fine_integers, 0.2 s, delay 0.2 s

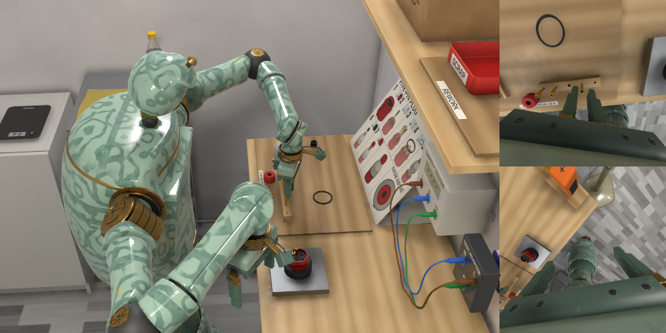R 334 -334 312, 0 0 -100, -50 -87 0, 110. L 408 193 99, -1 -1 -100, -24 -97 1, 18. Base. Camera 386 -1090 1216, -6 78 -63, 100 6 -2
33362,-33381,31189,-30321,8154,10,11000,40845,19348,9859,31117,-3795,-79,1795,0,0,0

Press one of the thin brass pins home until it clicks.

33370,-33409,31167,-30321,8153,12,11000,41331,14039,11443,31368,-680,-118,1395,-6,1,-3
